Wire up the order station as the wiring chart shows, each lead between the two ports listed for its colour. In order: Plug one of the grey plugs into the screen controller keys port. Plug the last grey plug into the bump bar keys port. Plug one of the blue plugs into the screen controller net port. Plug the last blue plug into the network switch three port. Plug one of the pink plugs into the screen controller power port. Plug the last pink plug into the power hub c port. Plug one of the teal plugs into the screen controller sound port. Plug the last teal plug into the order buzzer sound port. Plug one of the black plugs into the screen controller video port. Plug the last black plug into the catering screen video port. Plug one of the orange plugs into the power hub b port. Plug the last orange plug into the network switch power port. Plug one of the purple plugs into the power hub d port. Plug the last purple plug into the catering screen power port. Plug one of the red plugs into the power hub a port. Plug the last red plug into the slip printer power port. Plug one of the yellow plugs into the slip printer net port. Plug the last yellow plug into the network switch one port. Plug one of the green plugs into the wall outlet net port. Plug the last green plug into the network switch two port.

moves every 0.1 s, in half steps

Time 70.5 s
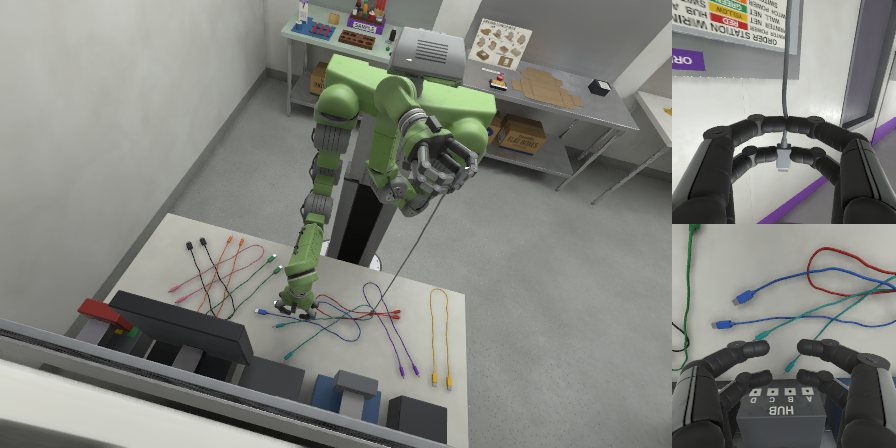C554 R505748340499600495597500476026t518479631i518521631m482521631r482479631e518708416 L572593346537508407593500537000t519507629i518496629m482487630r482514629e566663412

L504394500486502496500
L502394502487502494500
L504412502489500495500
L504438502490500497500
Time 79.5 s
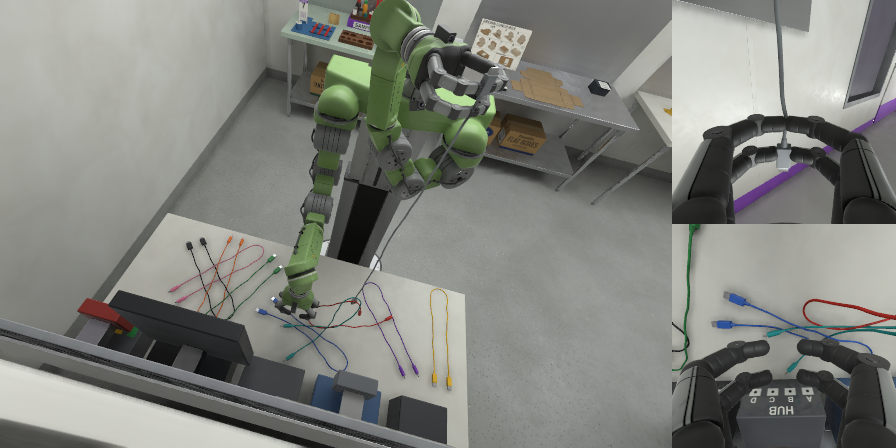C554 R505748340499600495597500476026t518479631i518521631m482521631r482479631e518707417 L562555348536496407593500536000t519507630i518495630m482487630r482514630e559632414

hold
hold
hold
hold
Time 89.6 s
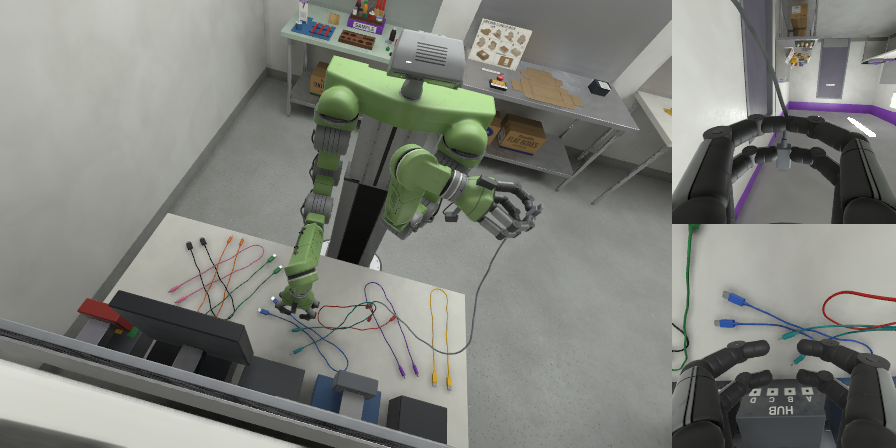C554 R505748340499600495597500476026t518479631i518521631m482521631r482479631e518708417 L617609341593510465535500594000t519507630i518496630m482487630r482514630e577674386

L520508502500492502500
L506502505500496500500
L500498504
hold
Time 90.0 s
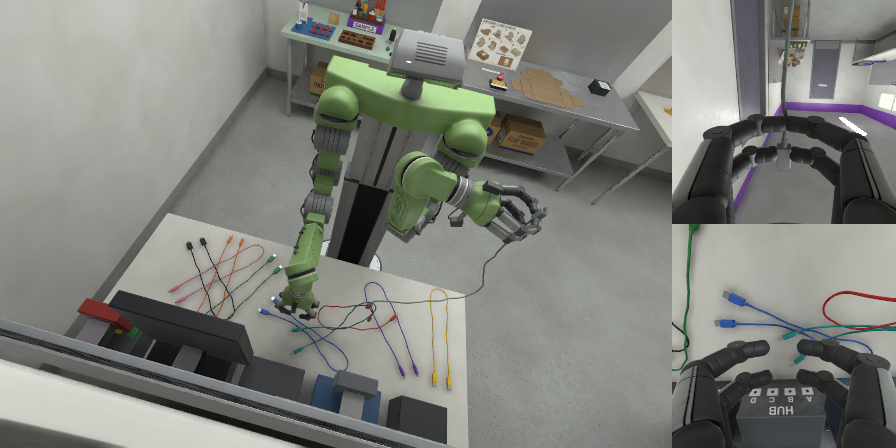C554 R505748340499600495597500476026t518479631i518521631m482521631r482479631e518708417 L619611341594511469531500595000t519507630i518496630m482487630r482514630e579675384

hold
hold
hold
hold
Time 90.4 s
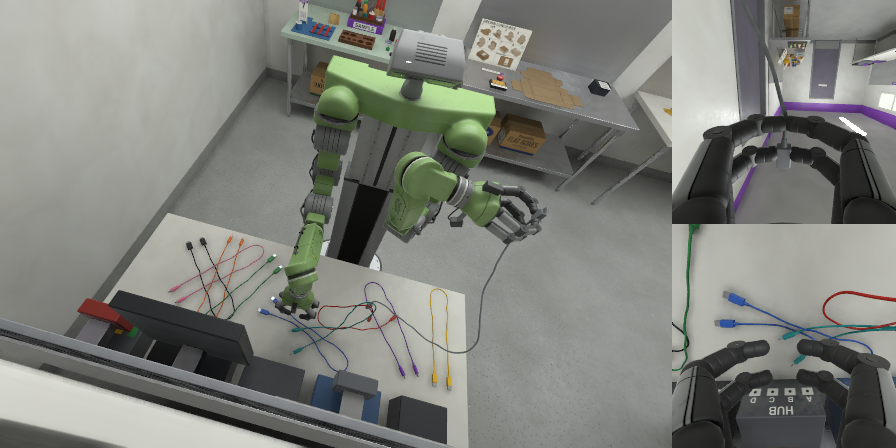C554 R505749340499600495597500476026t518479631i518521631m482521631r482479631e518708417 L619611341594511469531500595000t519507630i518496630m482487630r482514630e579675384

hold
Lt500478481
hold
hold
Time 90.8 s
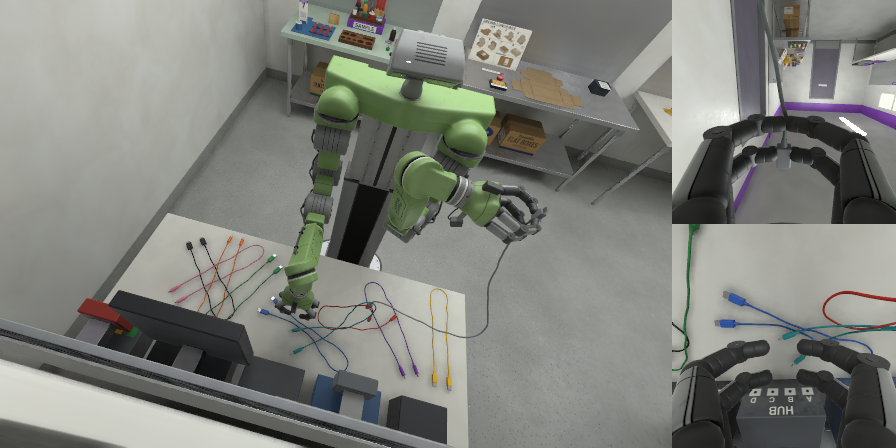C554 R505748340499600495597500476026t518479631i518521631m482521631r482479631e518708417 L619611341594511469531500595000t519507630i518496629m482487630r482514630e579675384

hold
hold
hold
hold
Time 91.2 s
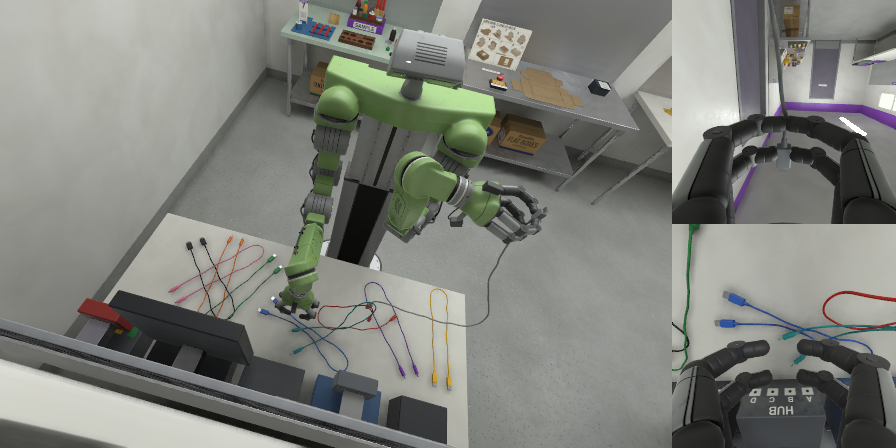C554 R505748340499600495597500476026t518479631i518521631m482521631r482479631e518708417 L619611341594511469531500595000t519507630i518496629m482487630r482514630e579675384

hold
hold
hold
hold
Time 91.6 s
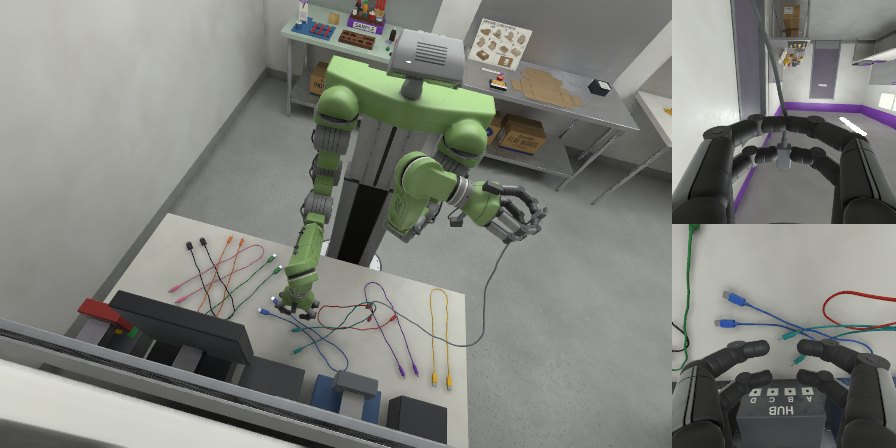C554 R505748340499600495597500476026t518479631i518521631m482521631r482479631e518708417 L619611341594511469531500595000t519507630i518496629m482487630r482514630e579675384

hold
hold
hold
hold
